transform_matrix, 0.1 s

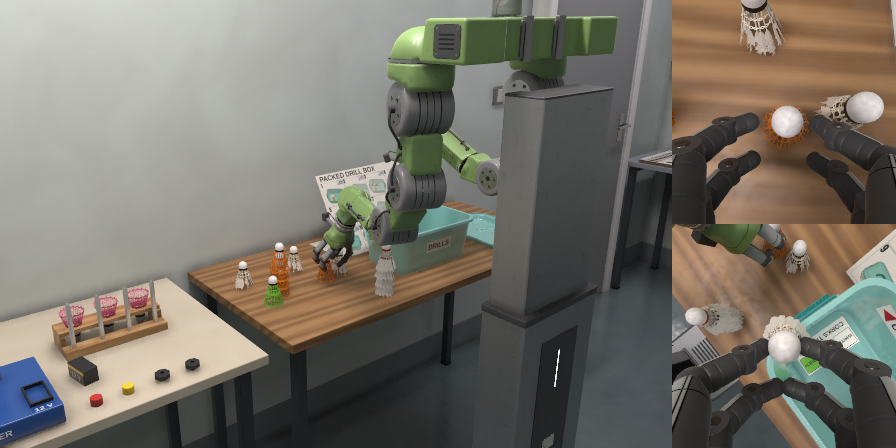R 495 -160 247, 16 22 -96, 81 -59 0, 19, tips 18 -17 146, 18 18 147, -18 5 142, -18 -7 142. L 597 37 68, 47 1 -88, 1 -100 0, 42, tips 18 29 147, 18 -29 147, -18 -28 146, -18 28 146. Base. Camera -798 1124 791, 74 -59 -32, -63 -78 -1
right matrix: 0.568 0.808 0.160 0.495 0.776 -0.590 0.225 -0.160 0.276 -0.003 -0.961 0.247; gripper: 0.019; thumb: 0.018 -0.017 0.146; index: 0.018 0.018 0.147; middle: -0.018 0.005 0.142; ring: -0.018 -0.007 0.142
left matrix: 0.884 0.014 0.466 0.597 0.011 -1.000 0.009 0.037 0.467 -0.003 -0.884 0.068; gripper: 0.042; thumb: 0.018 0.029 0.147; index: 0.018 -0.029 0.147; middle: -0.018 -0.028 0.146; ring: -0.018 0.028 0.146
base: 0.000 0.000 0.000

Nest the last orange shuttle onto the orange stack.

right matrix: 0.568 0.807 0.160 0.494 0.775 -0.590 0.225 -0.160 0.276 -0.003 -0.961 0.247; gripper: 0.005; thumb: 0.018 -0.006 0.142; index: 0.018 0.001 0.141; middle: -0.018 0.001 0.140; ring: -0.018 -0.002 0.140
left matrix: 0.882 0.014 0.471 0.598 0.012 -1.000 0.007 0.036 0.471 0.000 -0.882 0.065; middle: -0.018 -0.029 0.146
